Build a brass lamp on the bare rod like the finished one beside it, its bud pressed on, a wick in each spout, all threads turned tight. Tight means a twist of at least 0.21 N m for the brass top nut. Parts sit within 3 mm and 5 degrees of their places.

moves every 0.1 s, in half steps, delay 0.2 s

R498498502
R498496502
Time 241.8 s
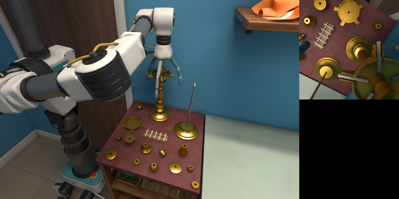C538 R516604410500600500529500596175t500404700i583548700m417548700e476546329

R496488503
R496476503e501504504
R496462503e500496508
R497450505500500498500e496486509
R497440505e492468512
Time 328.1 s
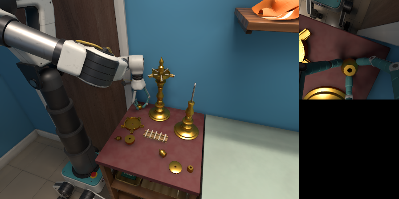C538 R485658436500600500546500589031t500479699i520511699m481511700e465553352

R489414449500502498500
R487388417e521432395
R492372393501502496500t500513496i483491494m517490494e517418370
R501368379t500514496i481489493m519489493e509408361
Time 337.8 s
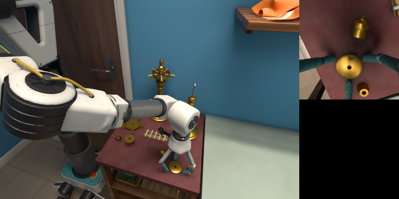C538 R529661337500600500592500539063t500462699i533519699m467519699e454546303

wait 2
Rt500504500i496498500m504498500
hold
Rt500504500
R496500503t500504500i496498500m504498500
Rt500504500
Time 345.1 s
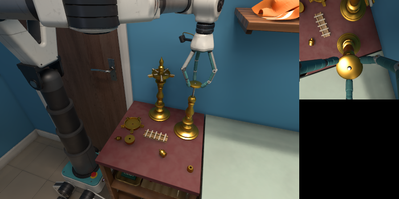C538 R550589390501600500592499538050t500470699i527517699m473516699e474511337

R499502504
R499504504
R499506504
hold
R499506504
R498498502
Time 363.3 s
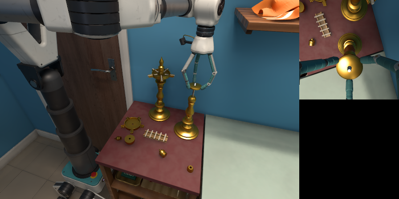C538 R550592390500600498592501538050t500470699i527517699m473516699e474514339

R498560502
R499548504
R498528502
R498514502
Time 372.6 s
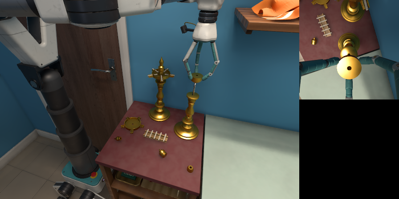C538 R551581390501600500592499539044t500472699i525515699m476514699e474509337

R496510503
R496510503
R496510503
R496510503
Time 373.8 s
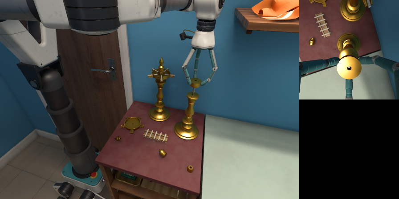C538 R551587391501600500592499539044t500472699i525515699m476514699e474512337

hold
hold
R496520503
R496544503
R496560503
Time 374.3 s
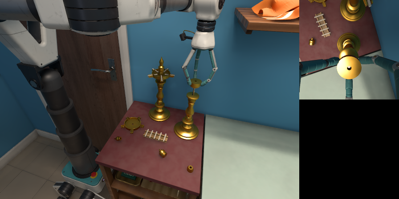C538 R551587390501600500592499539044t500471699i525514699m476514699e474512337

R498560502
R498540502
R496522503
hold
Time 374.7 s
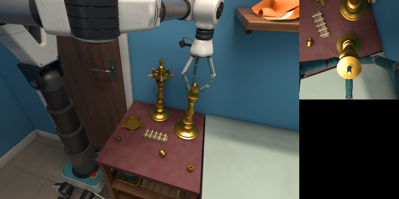C538 R551595390501600500592499538044t500471699i525514699m476514699e474517338

hold
Rt500512497i484490495m515489495
R496496503t500504499i495497499m505496499
R494486501t500499500i501500500m499500500e499486496
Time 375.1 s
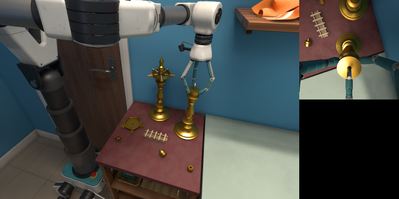C538 R551598390501600500592499539044t500471699i525514699m476514699e474518338

R487474499500498500500t500499500i501501500m499501500
R476464493t500498500i502501500m499501500
R456462487502496502500t500498500i502501500m499501500
R423476475503494504500t500494500i504502500m495503500
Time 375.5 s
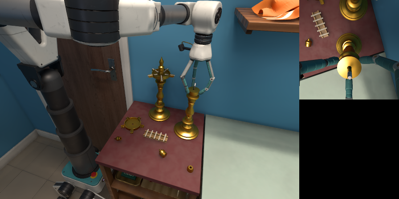C538 R550597390501600500592499539048t500470699i527515699m474515700e474517337

R393494465503492505500t500489500i509505500m490506500
R365522461503492505500t500485500i513507500m486508500
R351548462501492504500t500483500i515509500m485509500e454528379
R349572471501492504500t500482500i516509500m484509500e453538395
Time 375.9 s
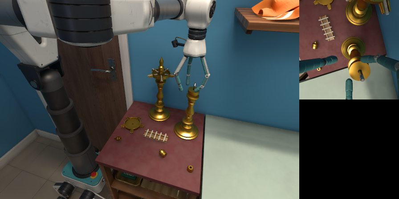C538 R541593387501600501591499541059t500464699i531518699m469518700e472515325

R353592482501492504500t500485500i514508500m486508500e456550417
R361608499500492502500e461560439
R370618513e467566458
R380624531500494500500
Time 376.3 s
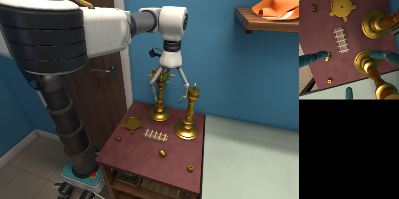C538 R518602381499600501589500545103t500441699i550529700m450529700e464520307

R387628544
R395630557500494500500
R401632564
R406632569498496498500
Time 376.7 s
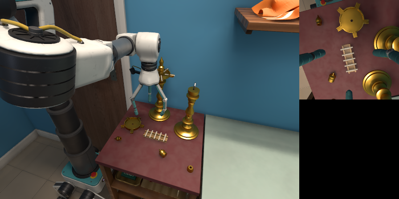C538 R499621384499600501588500548112t500438699i554531700m446531700e460531303

R413630572498496498500e491590555
R427612560e490576551
R444588546
R465554530
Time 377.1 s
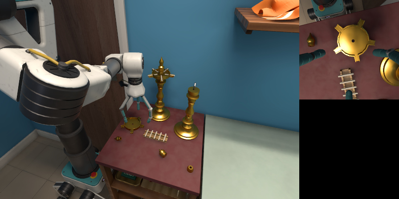C538 R485642394499600500587500550112t500438699i554531700m446531700e459546310

R482528514
hold
R496502503
hold
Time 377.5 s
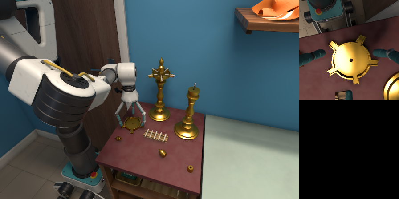C538 R478653400500600500586500550112t500438699i554531700m446531700e458553315

hold
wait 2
R498512502
R498524502
R498534502
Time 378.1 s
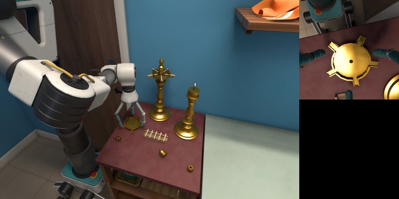C538 R478654400500600500586500551112t500438699i554531700m446531700e457553315

R498536502
R498526502
hold
hold
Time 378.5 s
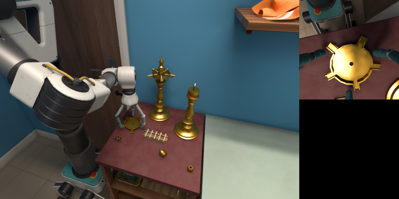C538 R478658400500600500586500551112t500438699i554531700m446531700e456556316

hold
R498500502
hold
hold
hold
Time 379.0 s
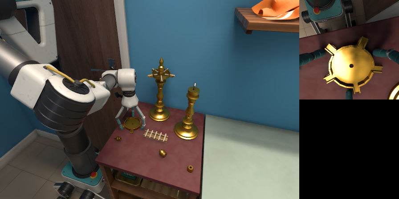C538 R477660400500600500586500551112t500438699i554531700m446531700e456557316

Rt500506500i496498500m504498500
hold
Rt500506500i496498500m504498500
Rt500506500i496498500m504498500
Rt500506500i496498500m504498500
Rt500505500i496498500m504497500
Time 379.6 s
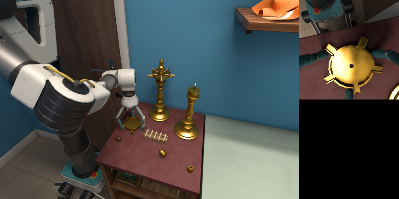C538 R477660400500600500586500551102t500444699i550529700m450529700e456557316

Rt500505500i501500500m504497500
Rt500505500i501500500m504497500
Rt500505500m504498500
Rt500500501m504498500
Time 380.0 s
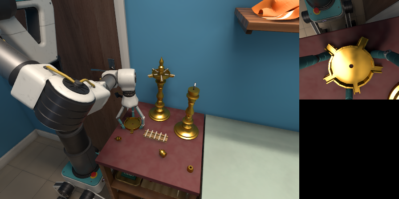C538 R477660400500600500586500551093t500450699i549528700m454526700e456557316

Rm504498500
Rt500505500i493496500m506496500
Rt500515498i482490499m516491498
Rt500523496i472484497m526485495
R500486502t500523496i471484496m528484494
R504464499500498500500
R516428490t500521496i472483496m528484494e515454476
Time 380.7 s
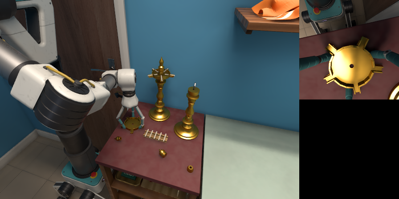C538 R477660400500600500586500551087t500454699i548528700m458524700e456557316

R530390477e521430463
R546362466t500520497i472482496e521412453
R560350457e518402449
R570346453e514400452
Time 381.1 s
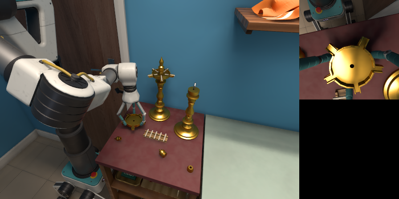C538 R480650398500600500586500551086t500455699i548528700m459525700e458552314

R578348453500498502500e514400458
R583350458e511406467
R588352461e514404481
R593354468500500502500
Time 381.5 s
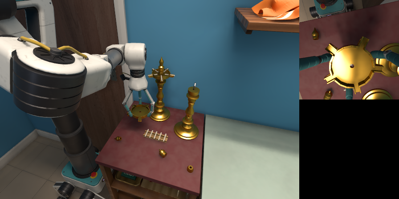C538 R491627390500600501586500552086t500455699i548528700m459525700e460537306

R599356475
R605360482
R612364489
R620374497i471483496
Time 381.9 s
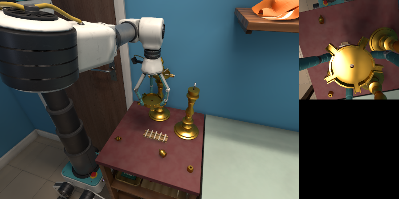C538 R506605385499600501586501552086t500455699i548528700m459525700e462523304

R632388505e535438570
R641412517500500498500e541452596
R649440528499500496500e541470618
R638468534499500494500e539486629
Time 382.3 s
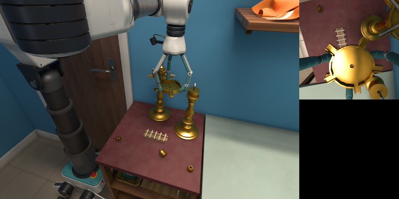C538 R525587383498600501586501552086t500455699i548528700m459524700e467513311

R614494535
R580504528497500495500
hold
R518502506
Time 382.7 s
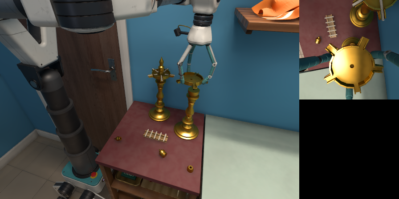C538 R547582388499600501585500552086t500455699i548528700m459524700e473509330

hold
hold
R498496500502500498500
Ri471483496m529485494
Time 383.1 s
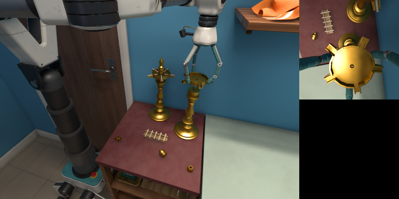C538 R551583389500600500585500552086t500455699i548528700m459524700e474510337

hold
R496494503
R495496503
R493500504
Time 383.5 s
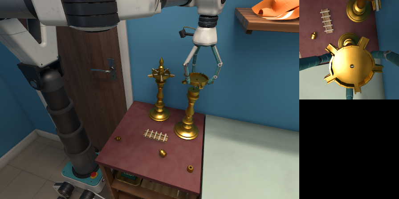C538 R551584389501600500585499552086t500455699i548528700m459525700e474510336

R493506504
R495510503
R496510503
R498510502
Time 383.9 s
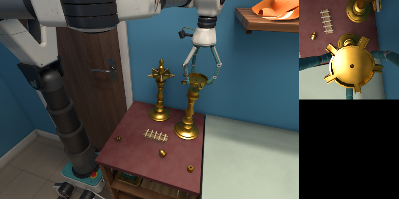C538 R550584389501600500585499552086t500455699i548528700m459525700e474510335

R498510502i471484496
R496512503
R499512504
R497506505
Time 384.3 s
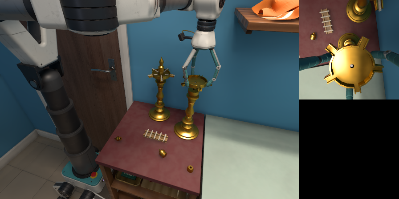C538 R550587389501600500585499552086t500455699i548528700m459525700e474512335

R497504505
R497502505
R498502502
R498502502
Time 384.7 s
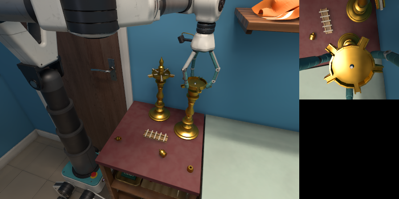C538 R550589389501600500585499552086t500455699i548528700m459525700e474513335

R498502502
R497502505
R497502505
R498496502
hold
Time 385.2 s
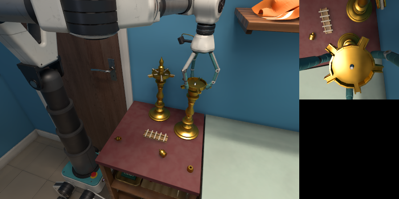C538 R550589389501600500585499552086t500455699i548528700m459525700e474513335

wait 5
R496494503500502500500
R496490503
R495488503500502502500
hold
hold
